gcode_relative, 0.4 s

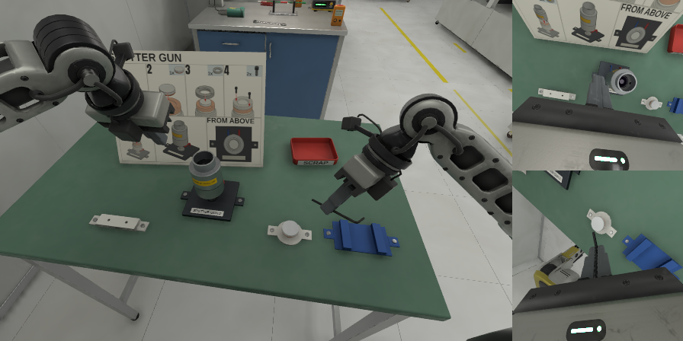R 338 -205 122, -1 48 -88, 43 -79 -44, 3. L 509 94 201, 40 -14 -91, -35 -94 0, 0. Base. Head -12 47. Camera 118 -16 494, 67 -14 -73, -21 -98 0

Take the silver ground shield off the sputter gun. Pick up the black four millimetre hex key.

T1 G91 G1 X0.0 Y0.0 Z0.0 A0.0 B0.0 C0.0 S0.2
T2 G91 G1 X-31.1 Y-54.1 Z-17.0 A0.0 B0.0 C-3.9 S68.1
